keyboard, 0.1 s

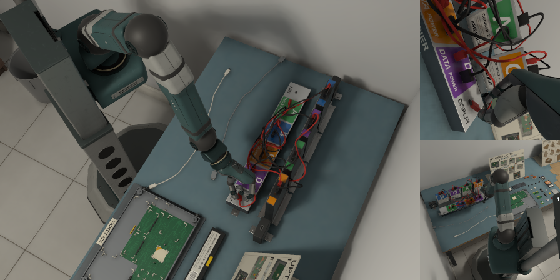R -6 1367 488, -6 88 -47, 97 -6 -23, 8, tips 15 30 124, 16 63 126, 6 44 75. Base. Camera 1431, -7 89 45, 100 7 0

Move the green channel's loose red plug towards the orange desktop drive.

> a1 f4 s1
